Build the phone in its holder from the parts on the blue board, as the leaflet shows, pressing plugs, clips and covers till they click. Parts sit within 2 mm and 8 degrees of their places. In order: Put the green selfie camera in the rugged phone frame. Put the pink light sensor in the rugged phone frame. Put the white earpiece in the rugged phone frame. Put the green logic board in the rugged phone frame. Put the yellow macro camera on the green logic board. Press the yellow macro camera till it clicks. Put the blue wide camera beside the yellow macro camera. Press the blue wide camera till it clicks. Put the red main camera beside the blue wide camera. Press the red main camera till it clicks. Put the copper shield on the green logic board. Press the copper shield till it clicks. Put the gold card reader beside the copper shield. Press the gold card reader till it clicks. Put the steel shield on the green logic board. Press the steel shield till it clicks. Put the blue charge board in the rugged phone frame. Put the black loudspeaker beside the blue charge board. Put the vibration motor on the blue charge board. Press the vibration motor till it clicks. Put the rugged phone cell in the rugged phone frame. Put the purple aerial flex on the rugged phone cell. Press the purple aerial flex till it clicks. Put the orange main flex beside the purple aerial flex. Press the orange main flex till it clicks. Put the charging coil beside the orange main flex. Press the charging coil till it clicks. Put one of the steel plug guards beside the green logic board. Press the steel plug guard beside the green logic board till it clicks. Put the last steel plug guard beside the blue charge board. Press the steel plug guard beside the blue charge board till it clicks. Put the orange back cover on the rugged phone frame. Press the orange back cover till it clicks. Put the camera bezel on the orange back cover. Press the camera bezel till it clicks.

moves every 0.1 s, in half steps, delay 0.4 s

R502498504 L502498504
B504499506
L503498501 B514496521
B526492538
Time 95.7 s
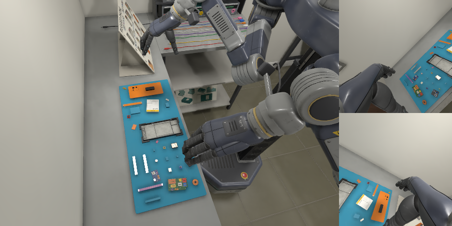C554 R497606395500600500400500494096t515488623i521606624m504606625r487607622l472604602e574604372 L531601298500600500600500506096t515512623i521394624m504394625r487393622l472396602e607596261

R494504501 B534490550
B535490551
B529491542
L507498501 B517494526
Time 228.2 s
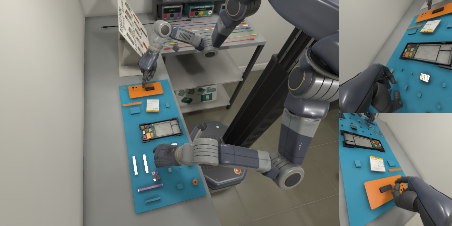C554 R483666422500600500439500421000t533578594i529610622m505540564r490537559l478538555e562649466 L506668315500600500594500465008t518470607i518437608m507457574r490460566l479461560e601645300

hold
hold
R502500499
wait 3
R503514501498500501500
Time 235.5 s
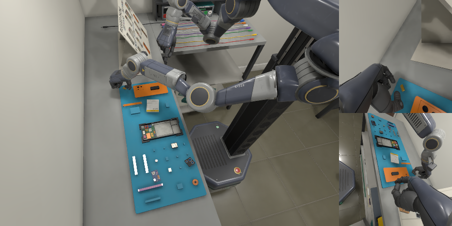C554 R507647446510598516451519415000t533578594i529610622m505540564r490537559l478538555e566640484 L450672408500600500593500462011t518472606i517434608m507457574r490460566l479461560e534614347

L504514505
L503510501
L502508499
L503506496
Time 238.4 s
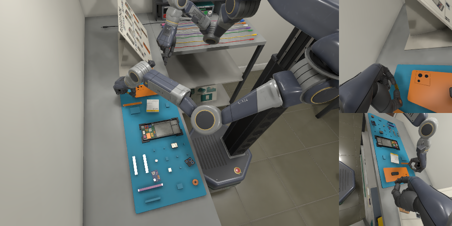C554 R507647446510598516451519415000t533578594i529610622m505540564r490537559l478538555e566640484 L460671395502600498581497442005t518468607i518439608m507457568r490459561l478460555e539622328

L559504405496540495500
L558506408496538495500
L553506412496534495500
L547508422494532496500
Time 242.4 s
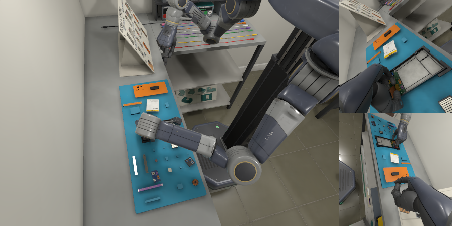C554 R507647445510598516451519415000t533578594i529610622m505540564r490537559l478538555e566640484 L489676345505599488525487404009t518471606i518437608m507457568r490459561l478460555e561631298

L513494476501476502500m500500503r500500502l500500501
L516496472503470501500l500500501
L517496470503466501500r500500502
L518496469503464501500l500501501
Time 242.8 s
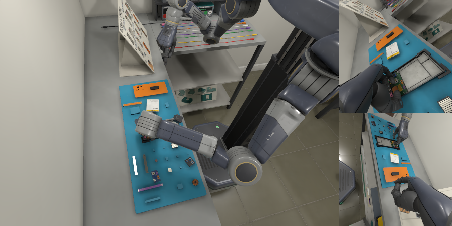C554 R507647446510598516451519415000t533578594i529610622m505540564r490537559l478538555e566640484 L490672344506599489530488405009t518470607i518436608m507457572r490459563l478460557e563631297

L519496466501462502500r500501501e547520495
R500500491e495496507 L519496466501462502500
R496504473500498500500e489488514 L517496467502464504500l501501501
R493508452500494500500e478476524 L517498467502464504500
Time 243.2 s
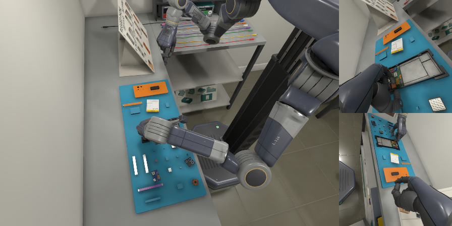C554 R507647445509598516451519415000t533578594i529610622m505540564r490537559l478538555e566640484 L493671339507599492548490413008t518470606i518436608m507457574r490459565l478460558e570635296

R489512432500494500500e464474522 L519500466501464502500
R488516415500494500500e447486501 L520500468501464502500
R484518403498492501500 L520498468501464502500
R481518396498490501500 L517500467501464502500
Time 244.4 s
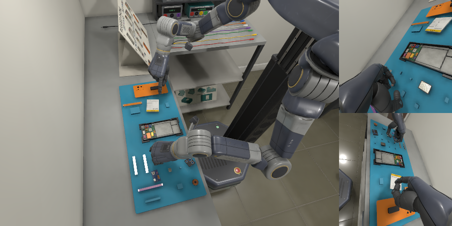C554 R499656400508598518464520409000t533578594i529610622m505540564r490537559l478538555e534634473 L504671317504600500598496482008t518470606i518436608m507457574r490460566l479461560e599651311

R483516410498492501500 L518504473499468503500
R487512426496494502500 L514504478498474501500
R489508445496496502500 L512502483498480501500
R492506466 L508502489498488501500
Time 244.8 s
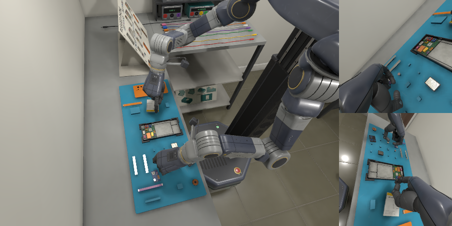C554 R495660377506598519470520407000t533578594i529610622m505540564r490537559l478538555e522630457 L508671310502600501600498510008t518470606i518436608m507457574r490460566l479461560e603654322

hold
L501500502500498500500
hold
hold
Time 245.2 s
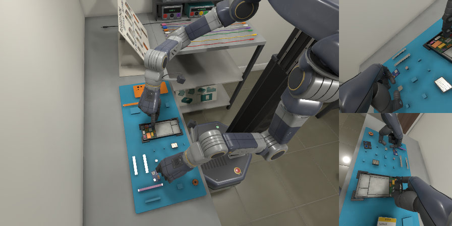C554 R492663362505598519474519405000t533578594i529610622m505540564r490537559l478538555e517628448 L511672305500600500596500528008t518470606i518436608m507457574r490460566l479461560e604655328

hold
R501508502
R501520502
R501524502
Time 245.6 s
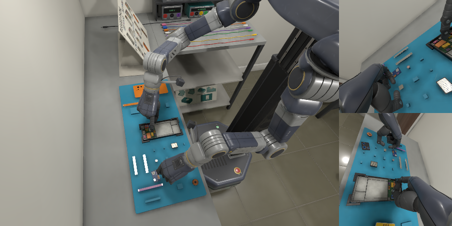C554 R492663361505598518474519405000t533578594i529610622m505540564r490537559l478538555e517628448 L511672305500600500596500529008t518470606i518436608m507457574r490460566l479461560e604655328

R502522504
R503516501
R503510501
R503506501
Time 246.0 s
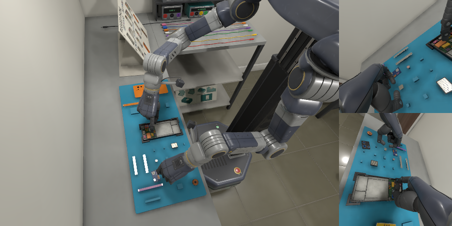C554 R491666361505598518474519405000t533578594i529610622m505540564r490537559l478538555e518629448 L511672305500600500596500529008t518470606i518436608m507457574r490460566l479461560e604655328

R501504502501498502500
R498502501500496500500
R498500501500492500500
R496500502500490500500
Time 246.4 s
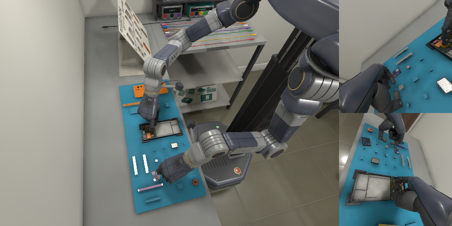C554 R492669361505598518474519405000t533578594i529610622m505540564r490537559l478538555e520631448 L511672305500600500596500529008t518470606i518436608m507457574r490460566l479461560e604655328

R496500500500488500500e488486499
R496500500502488499500i500500499
R496500502502490499500
hold
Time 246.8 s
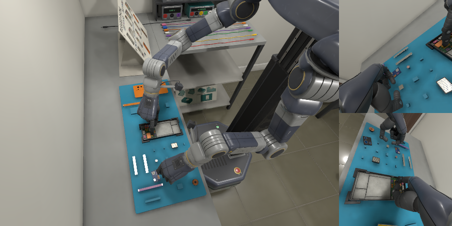C554 R491670361504598518478519404000t533578594i529610622m505540564r490537559l478538555e519630448 L511672305500600500596500529008t518470606i518436608m507457574r490460566l479461560e604655328

R501498502
R501492502i499498501
R503484501501502502500
R509472500501514502500i500499501
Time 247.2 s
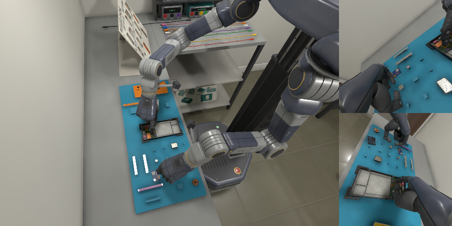C554 R490670361503598519485519403000t533578594i529611621m505540564r490537559l478538555e517628448 L511672305500600500596500529008t518470606i518436608m507457574r490460566l479461560e604654328

R513464500500522500500
R510474502498516501500
R505490502500506500500
hold
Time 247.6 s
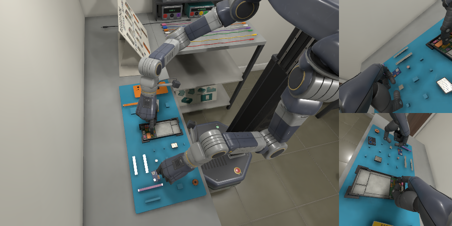C554 R490668361503598519484520403000t533578594i528609621m505540564r490537559l478538555e517627448 L511672305500600500596500529008t518470606i518436608m507457574r490460566l479461560e604654328

R502500499500500500500
Li500501500
R503512501 Lt500497499i500503499m500500499r500500499l500499499
R502524504 Lt500499500i500501500m499500501r499500500l500499500
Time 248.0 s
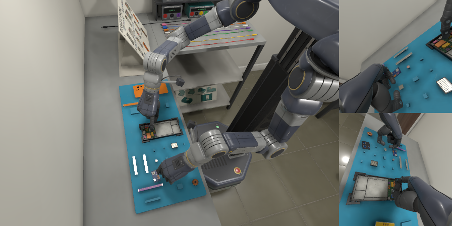C554 R491663361505598519474519405000t533578594i529609622m505540564r490537559l478538555e517627448 L511672305500600500596500529008t518470606i518436608m507457574r490460566l479461560e604654328

R502526504500502500500 Lt500497499i500502499m500500499r500500499l500500499
R501522502 Lt500500501i500500501m500500501r500500501l500500501
R502516499 Li500500501
R503514501 Lt500501500i500499500
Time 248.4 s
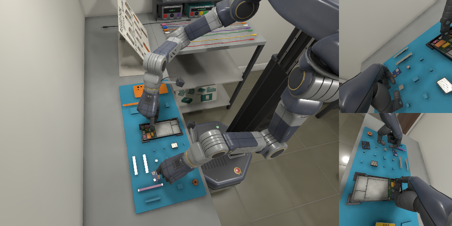C554 R492665361505598519474519405000t533578594i529609622m505540564r490537559l478538555e518629448 L511672305500600500596500529006t518469606i518438608m507457573r490460565l479461559e604654328

R503518501
R501526502 Li500500499
R502536504i500501500 L503500501
R502546504
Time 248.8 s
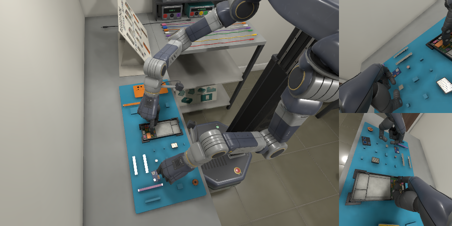C554 R491670361505598518473519406000t533578594i529609622m505540564r490537559l478538555e519630448 L511672305500600500596500529006t518468607i518438609m507457574r490460566l479461560e604654328

R504544503
R504536503i499499500 L496504497
R504516503 L493508503
R504498503i498496501e476478487 L492514511500502500500
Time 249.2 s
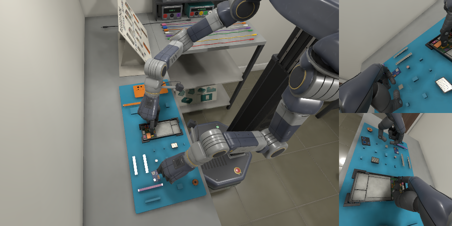C554 R491671361504599513473514405000t533578594i529609622m505540564r490537559l478538555e522632450 L511672305500600500596500529006t518468606i518437608m507457574r490460566l479461560e604654328

R503482501i498497502 L495514507
R504468503i498497502 L501512502
R505458502i499497502 L505506502
R505458502i500499500 L504504503
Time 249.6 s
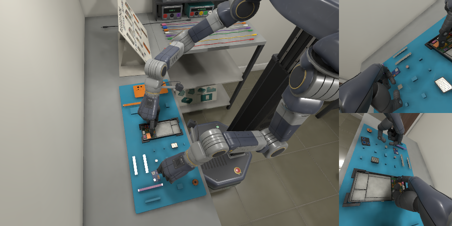C554 R491672361504599513473513405000t533578594i530613620m505540564r490537559l478538555e521632450 L510673306500600500596500529006t518468606i518437608m507457574r490460566l479461560e604655329

R503474501i501500500
hold
hold
hold
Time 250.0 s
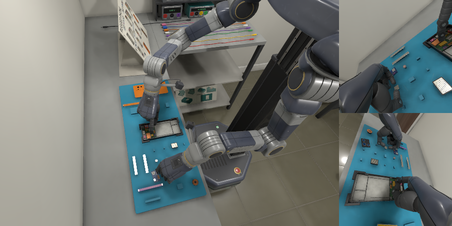C554 R491665361505598518473519405000t533578594i528610622m505540564r490537559l478538555e518628448 L510676307500600500596500528006t518468606i518437608m507457574r490460566l479461560e604655331

Lt500496500i501504500
Lt500495500
Li501505500
Li500505500
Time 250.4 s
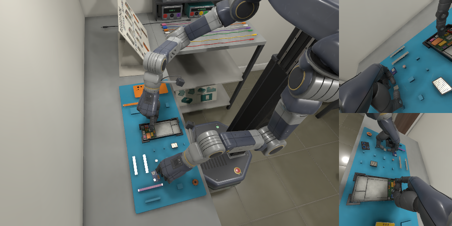C554 R491663361505598519473519406000t533578594i529610622m505540564r490537559l478538555e517628448 L510676307500600500596500528006t518468606i518437608m507457574r490460566l479461560e604655331

Li500505500
Lt500502499i500501499r500500499l500500499
R503498505 Lt500500498i500501498m500500498r500500497l500500498
R505496524 Lt500497498i500503498m500500497l500500497
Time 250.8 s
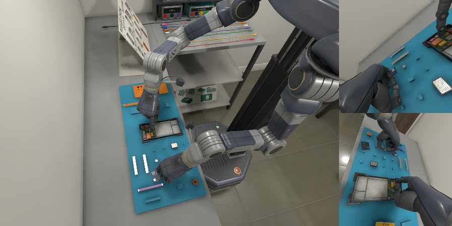C554 R491663361505598519473519406000t533578594i529610622m505540564r490537559l478538555e517628448 L510676307500600500596500528000t518464606i519442608m507457574r490460566l479461560e604655331

R507496548 L503498501t500498500m500500497r500500497
R511496574 L503492501m500500497r500499498l501500498
R514494593e538518570 L503488501m500500497r500499498l501499498
R516494601 L501486502t500497499
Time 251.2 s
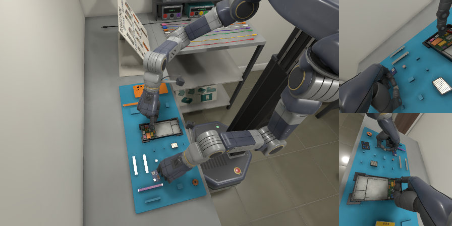C554 R492663362505598519473519406000t533578594i529610622m505540564r490537559l478538555e517628448 L510676307500600500596500528001t517466605i519443607m507457573r490460565l478461559e604655331

R516494601 L500484504
R515494599 L492484524499500503500
R515494595502498499500 L481486547498500505500e495498485
R512494581 L467490574497500508500e490498478
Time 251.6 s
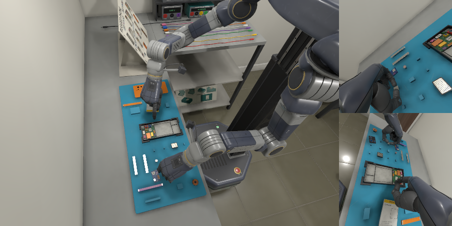C554 R494662382505598518473519406000t533578594i529610622m505540564r490537559l478538555e526633463 L510674307500600500596500528001t517466607i519444607m507457569r490459562l479460556e604655330

R510496562 L459492589498500510500e479496470
R505498533 L454496598498500510500e467494463
R503498510 L454500598498500510500e454490460
L454504598498500510500e443488465
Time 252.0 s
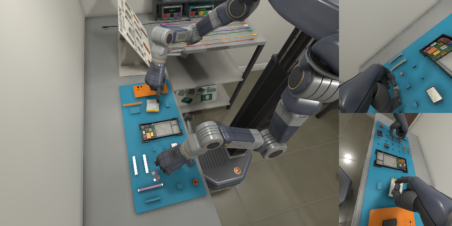C554 R496661400504598518474519405000t533578594i529610622m505540564r490537559l478538555e537636473 L506672313498600499596503528000t517466607i519444607m507457569r490459561l479460555e603655328

L457508594499500512500e437486475
L464510582498500510500
L474512561499500507500
L487508533
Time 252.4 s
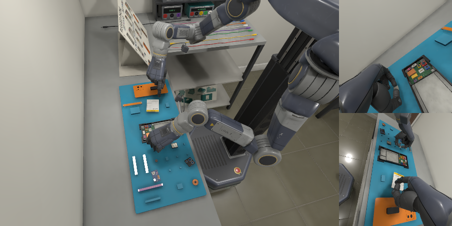C554 R497660406505598519474519405000t533578594i529610622m505540564r490537559l478538555e542636477 L494672337490599497595510528000t517466607i519444607m507457569r490459561l479460555e593652318

hold
hold
hold
L501504497500496504500
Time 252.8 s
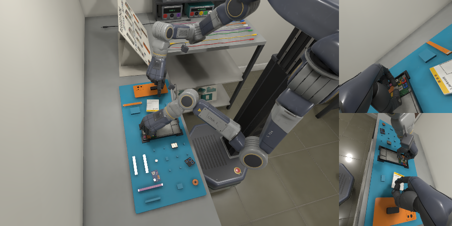C554 R497660406505598519474519405000t533578594i529610622m505540564r490537559l478538555e542636477 L488674351485599496595515528000t517466607i519444607m507457569r490459561l479460555e583650317

L499510498502492508500t501497498i500501500r499500499
L502512499502494508500
L502508499500496504500
L502504499501498502500
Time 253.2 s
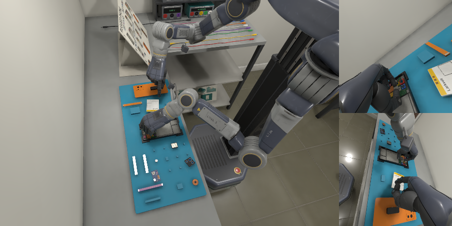C554 R497660406505598519474519405000t533578594i529610622m505540564r490537559l478538555e542636477 L488674351484599496595516528000t517466607i519444607m507457569r490459561l479460555e583650317

hold
L502500499
hold
Lt500498499
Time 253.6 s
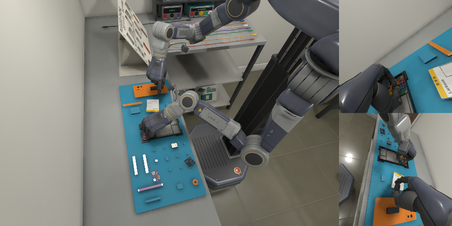C554 R497660406505598519474519405000t533578594i529610622m505540564r490537559l478538555e542636477 L487676350480598496592520533000t518465606i518443608m507457569r490459561l479460555e586652319

Lt500499500i500501500
Lt500501500i500499500
Lt500503500i500498500
Li500497500
Lt500501500
L502498499
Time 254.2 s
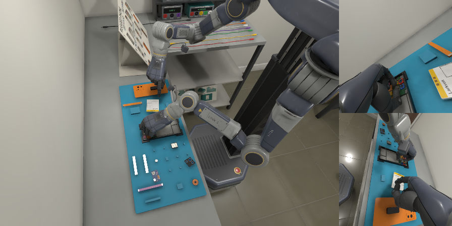C554 R497660406505598519474519405000t533578594i529610622m505540564r490537559l478538555e542636477 L487676350480598496592520533000t518465606i518443608m507457569r490459561l479460555e586652319

L502494499i499498500
L502486499
L502480499i500498500m500500502r500500502l500500501
L503480496i500499500m500500504l500500502
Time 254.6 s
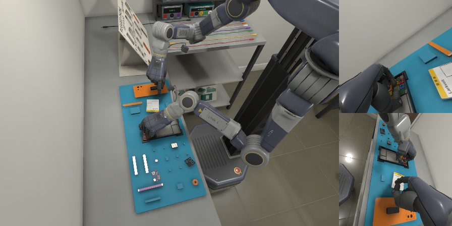C554 R497660406505598519474519405000t533578594i529610622m505540564r490537559l478538555e542636477 L487676350480598496592520532003t518467606i519441608m507457569r490459561l479460555e586652319

L505482482501498497500m500500504
R501500497 L509486463m500500503r500500502l500500502
R497500479 L512492438501498493500r500500502e522500490
R493502457 L515494421502498490500m500499501r500500502e524500486
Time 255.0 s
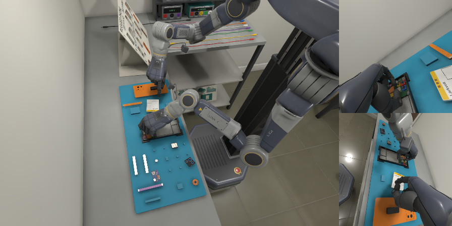C554 R497660406505598519474519405000t533578594i529610622m505540564r490537559l478538555e542636477 L487673350480598496592520532004t518467606i518439608m507457570r490459562l478460556e585651318

R488504435 L517494405502498490500r500500502l500501501e525500488
R486504420 L519496397504496489500e525500488
R483504415 L522498394503496488500m499500501e518498482
R482504413 L522500394503498488500l501500501e511494477
